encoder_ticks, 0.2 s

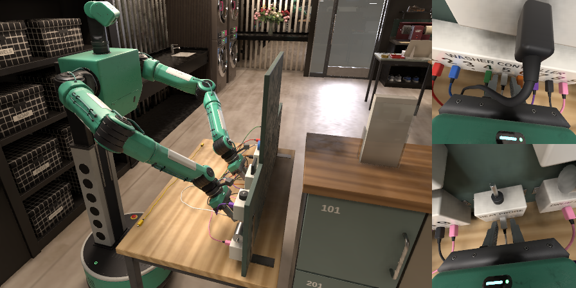R joints 82 34 -125 78 -144 33 -91, 760 -271 885, 64 1 -77, 0 -100 -1, 28. L joints 73 6 -111 64 38 -52 87, 762 -5 885, 64 0 -77, -1 -100 -1, 28. Torso joints 779. Base. Camera 955 -1148 1649, -27 85 -45, 96 29 -1
2985,2435,629,2933,406,2420,1012,28,2884,2120,791,2771,2486,1461,3033,28,779,0,0,2048

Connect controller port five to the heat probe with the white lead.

2993,2443,629,2950,405,2429,1013,28,2890,2129,793,2793,2484,1449,3039,28,779,0,0,2048
